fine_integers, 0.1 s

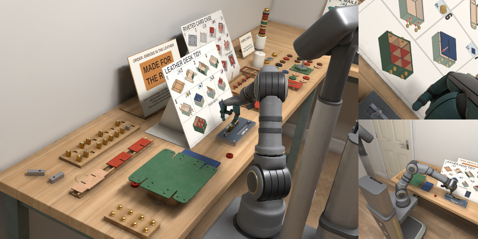R 340 -378 68, 1 -7 -100, 100 -4 1, 14, tips 13 21 105, 12 58 106, 5 36 61. Base. Camera -196 1185 887, 38 -80 -46, -87 -48 12
33976,-37811,6759,22266,21290,-648,1362,1268,2081,10476,1248,5797,10572,546,3610,6094,0,0,0

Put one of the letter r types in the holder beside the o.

34923,-31645,8638,22295,21313,-521,1356,1254,2095,10476,1235,5783,10569,558,3605,6234,11,16,-3
